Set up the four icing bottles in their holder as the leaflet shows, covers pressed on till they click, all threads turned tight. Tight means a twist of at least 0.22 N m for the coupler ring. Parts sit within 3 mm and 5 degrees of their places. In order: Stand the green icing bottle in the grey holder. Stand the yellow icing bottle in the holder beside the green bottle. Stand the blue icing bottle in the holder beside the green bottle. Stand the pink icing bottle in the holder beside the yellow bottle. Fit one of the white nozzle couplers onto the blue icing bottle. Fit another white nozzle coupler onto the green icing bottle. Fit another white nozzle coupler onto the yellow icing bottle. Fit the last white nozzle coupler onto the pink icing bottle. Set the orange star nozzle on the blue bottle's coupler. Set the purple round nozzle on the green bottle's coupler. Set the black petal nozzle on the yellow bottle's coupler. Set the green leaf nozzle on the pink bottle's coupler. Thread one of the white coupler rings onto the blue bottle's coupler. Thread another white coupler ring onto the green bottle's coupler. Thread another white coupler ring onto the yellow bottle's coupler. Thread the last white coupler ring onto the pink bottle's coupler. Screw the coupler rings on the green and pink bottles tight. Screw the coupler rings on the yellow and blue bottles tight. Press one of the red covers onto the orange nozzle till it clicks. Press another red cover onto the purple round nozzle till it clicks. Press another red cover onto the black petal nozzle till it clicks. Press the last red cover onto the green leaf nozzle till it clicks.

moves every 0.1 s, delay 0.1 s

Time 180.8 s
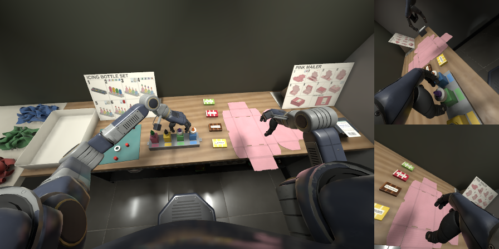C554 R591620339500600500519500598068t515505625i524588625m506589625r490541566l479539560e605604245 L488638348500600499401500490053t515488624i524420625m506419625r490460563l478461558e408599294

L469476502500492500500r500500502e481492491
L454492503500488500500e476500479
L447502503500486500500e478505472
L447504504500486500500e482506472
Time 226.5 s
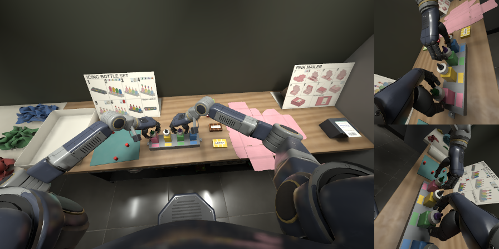C554 R489644347501600500400501501041t515519625i523574625m506575625r490541562l478539557e580594310 L451645344499600500438499421042t515482624i524425626m506425625r490459562l478461557e385595265

R500499500500454501500r500500502l501500502 L500500499500454501500r500500502l500500502
R500500500499450500500r500500502 L500500500500450500500r500500502
R500499499500449500500r500500502l500500502 L500500500500448501500r500500502l500500502
R500499499500453501500e453479519 L499500499500452501500
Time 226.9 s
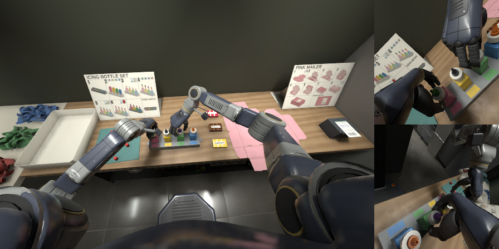C554 R489644348501600500420501441041t515519625i523574625m506575625r490541564l479539558e569590317 L452644345500600500497500400042t515482624i524425626m506425625r490459564l478461559e394607262

R500499499500471500500r500499501 L500500498500470501500r500501501
R501499499500490500500
hold
R501499498
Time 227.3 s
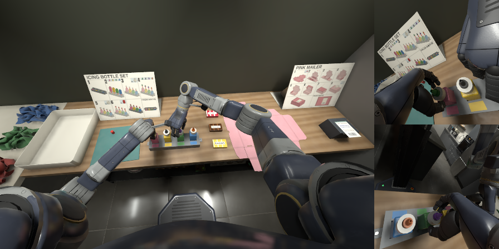C554 R489644347499600500446499416041t515519625i523574625m506575625r490540566l478539560e556584322 L451645344500600500533500406042t515482624i524425626m506425625r490460566l478461560e406615266

hold
hold
R500501500t500505500i500495500m500496500 Lt500495500i499506500m501505500
R500501500501502499500 L500500500500502500500
